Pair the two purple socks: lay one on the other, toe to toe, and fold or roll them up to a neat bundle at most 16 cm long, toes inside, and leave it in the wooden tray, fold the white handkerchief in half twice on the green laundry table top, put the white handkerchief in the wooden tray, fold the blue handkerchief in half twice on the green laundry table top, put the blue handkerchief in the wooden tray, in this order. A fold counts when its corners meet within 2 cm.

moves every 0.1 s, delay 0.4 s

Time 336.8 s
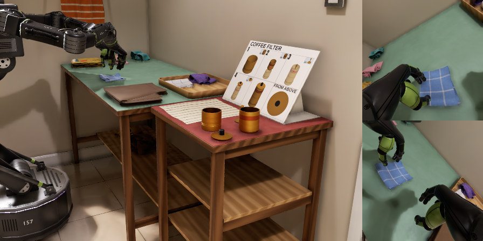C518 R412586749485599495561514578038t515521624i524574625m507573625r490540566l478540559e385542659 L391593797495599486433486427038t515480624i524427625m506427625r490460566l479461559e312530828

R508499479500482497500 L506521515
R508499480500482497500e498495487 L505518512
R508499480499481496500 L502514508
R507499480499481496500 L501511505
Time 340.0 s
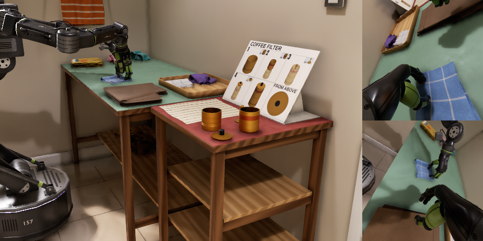C518 R424586722509599487484514598038t515521624i524574625m507573625r490540566l478540559e382540646 L413608785490599510415487551039t515480624i524427625m506426625r490460566l479461559e326543808

L494500487501519499500e506498489
L494500489501517500500i500498501
L495500493501511500500
hold
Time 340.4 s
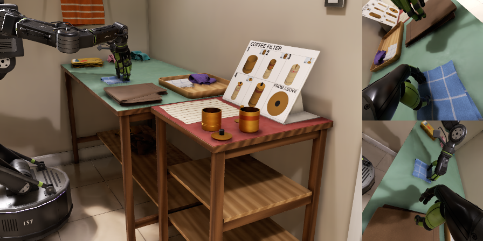C518 R424586722509599487484514598038t515521624i524574625m506573625r490540566l478540559e382540646 L413608779495599513433487573039t515480624i524426625m506426625r490460566l479461559e328544803

hold
hold
hold
L497492502
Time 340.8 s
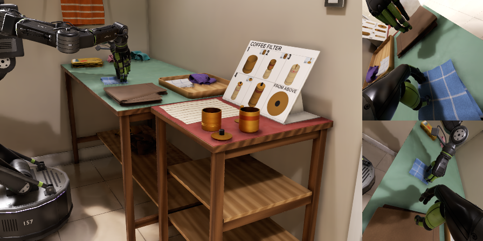C518 R424586722509599487484514598038t515521624i524574625m507573625r490540566l478540559e382540646 L412608776498599514446487583038t515480624i523427625m506426625r490460566l479461559e329543800

L495483503501498501500
L492477509501495500500
L487477515500491500500i500501500
L482476522499486500500i500502500
R497499503 L479475526499483501500
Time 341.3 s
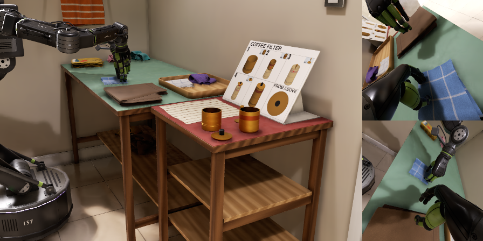C518 R424586723509599487484514598038t515521624i524574625m507573625r490540566l478540559e382540646 L412606776498599515445487583040t515480624i524425626m506426625r490460566l479461559e329541803

R492501514500498500500 L476477528499481501500
R486502526500497500500 L475481526498481501500e473485533
R483503533500496499500 L474486525498481501500
R484503534500496499500 L473490524499481501500
